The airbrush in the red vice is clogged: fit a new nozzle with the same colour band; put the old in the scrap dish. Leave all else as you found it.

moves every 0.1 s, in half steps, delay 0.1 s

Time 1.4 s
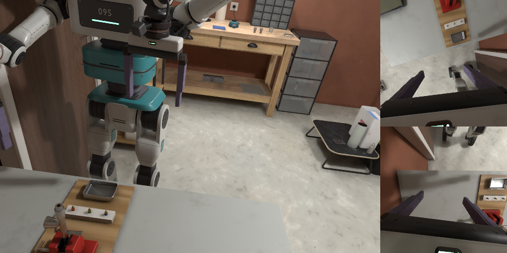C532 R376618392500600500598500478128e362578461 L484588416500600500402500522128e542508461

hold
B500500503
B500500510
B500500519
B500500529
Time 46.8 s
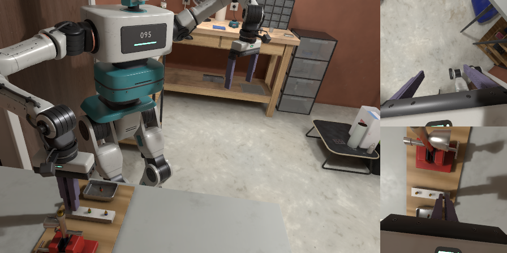C532 R437649372500600500400500508007e372577410 L560605503500600500427500431128e555525577

R511410463
R516410450
R517414442e554472478
R516418442
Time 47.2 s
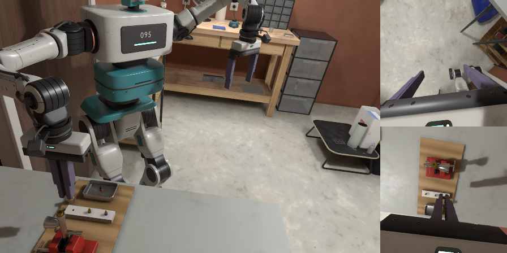C532 R439629363500600501400500508007e378573408 L560605503500600500427500431128e555525577

R515426444
R514438448
R514450448
R514470448
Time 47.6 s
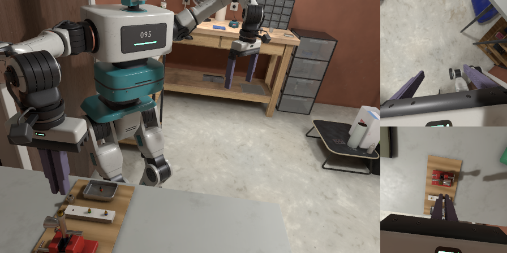C532 R443612350500600501400500508007e395565403 L560605503500600500427500431128e555525577

R513490452
R511510463
R505524479
R500526490
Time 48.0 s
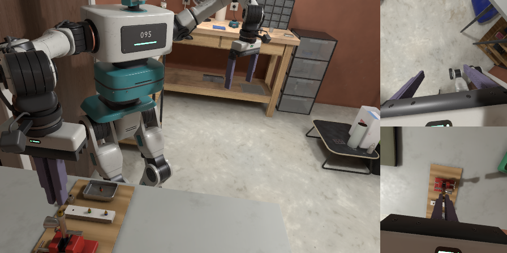C532 R445613342500600501400500508007e406563403 L560605503500600500427500431128e555525577

R499518496
R500508500
hold
hold
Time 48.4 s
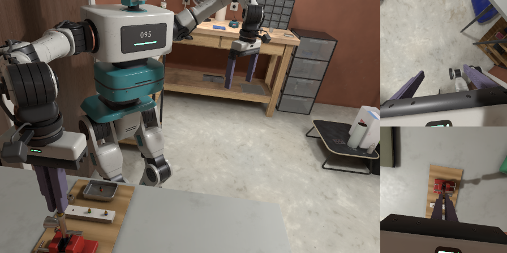C532 R445615341500600500400500508007e405564403 L560605503500600500427500431128e555525577

hold
R500504500
R500508500
R500510500
R500508500
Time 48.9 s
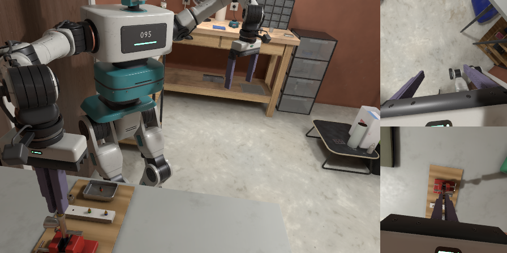C532 R445617341500600500400500508007e405565403 L560605503500600500427500431128e555525577

hold
hold
hold
R500504500
R500510500500500500525
